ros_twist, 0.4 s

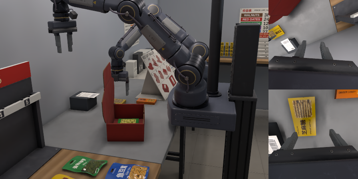R 476 -39 89, -1 0 -100, -100 -3 1, 93. L 592 277 376, 0 0 -100, 51 86 0, 40. Base. Camera -42 1298 545, 29 -91 -29, -96 -29 -2

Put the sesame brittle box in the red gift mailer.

right_twist: {linear: {x: 0.060, y: -0.040, z: -0.030}, angular: {x: 0.00, y: 0.01, z: -0.04}}
right_gripper: {position: 0.093}
left_twist: {linear: {x: 0.000, y: 0.000, z: 0.000}, angular: {x: 0.00, y: 0.00, z: 0.00}}
left_gripper: {position: 0.040}
cmd_vel: {linear: {x: 0.000, y: 0.000}, angular: {z: 0.000}}
